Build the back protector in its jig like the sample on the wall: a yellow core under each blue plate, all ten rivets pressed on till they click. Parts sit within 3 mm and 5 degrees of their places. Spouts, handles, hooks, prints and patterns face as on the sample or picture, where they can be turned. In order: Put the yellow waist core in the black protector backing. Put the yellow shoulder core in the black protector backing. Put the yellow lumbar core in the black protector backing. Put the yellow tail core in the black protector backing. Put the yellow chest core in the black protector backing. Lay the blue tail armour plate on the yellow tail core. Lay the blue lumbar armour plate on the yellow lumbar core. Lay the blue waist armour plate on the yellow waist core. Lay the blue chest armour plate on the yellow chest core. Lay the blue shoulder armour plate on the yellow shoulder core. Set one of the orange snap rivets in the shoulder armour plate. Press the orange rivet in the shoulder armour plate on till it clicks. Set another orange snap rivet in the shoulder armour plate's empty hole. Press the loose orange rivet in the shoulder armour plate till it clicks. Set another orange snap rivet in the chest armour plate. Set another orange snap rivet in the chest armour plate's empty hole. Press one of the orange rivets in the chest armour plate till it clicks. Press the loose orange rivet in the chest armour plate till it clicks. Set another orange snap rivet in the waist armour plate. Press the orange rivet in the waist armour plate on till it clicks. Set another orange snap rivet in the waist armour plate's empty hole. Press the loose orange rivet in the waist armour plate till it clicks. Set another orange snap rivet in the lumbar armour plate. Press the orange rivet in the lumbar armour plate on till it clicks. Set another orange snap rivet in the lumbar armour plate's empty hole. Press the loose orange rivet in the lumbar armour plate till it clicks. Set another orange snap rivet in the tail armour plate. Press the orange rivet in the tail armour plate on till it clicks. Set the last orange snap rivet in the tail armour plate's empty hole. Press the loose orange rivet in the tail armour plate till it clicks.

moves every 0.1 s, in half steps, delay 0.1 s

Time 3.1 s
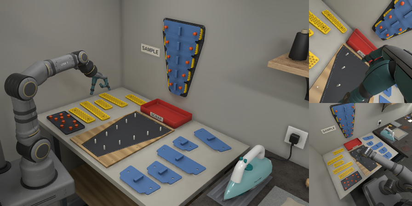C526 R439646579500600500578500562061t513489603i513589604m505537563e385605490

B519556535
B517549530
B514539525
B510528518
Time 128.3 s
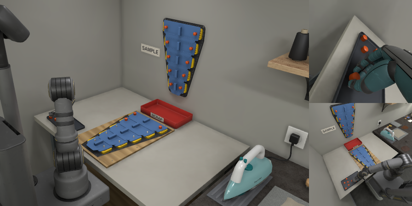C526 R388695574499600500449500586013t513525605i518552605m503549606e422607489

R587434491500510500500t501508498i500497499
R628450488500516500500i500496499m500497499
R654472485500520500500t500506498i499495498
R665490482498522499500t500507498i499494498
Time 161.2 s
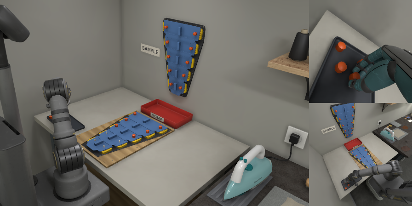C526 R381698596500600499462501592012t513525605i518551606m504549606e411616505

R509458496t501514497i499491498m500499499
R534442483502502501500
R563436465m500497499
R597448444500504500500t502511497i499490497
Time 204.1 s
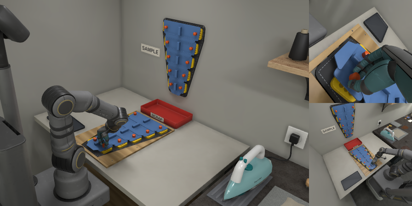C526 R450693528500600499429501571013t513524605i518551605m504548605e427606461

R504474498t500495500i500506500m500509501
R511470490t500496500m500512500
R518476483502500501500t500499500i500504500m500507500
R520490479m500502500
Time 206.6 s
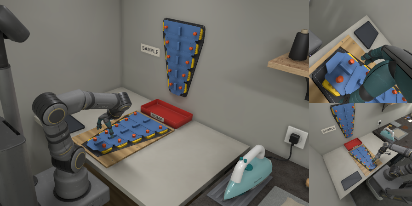C526 R454673524500600500429500571081t512491603i518590604m503590605e423608452

hold
hold
hold
hold
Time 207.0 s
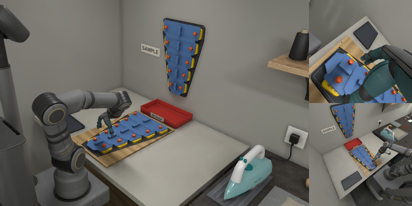C526 R454673524500600500429500571081t512490603i517589604m503589605e423608452

hold
hold
hold
hold
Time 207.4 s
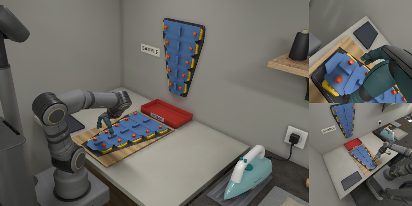C526 R454673524500600500429500571081t512490603i517589604m503589605e423608452

hold
hold
hold
hold
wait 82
done
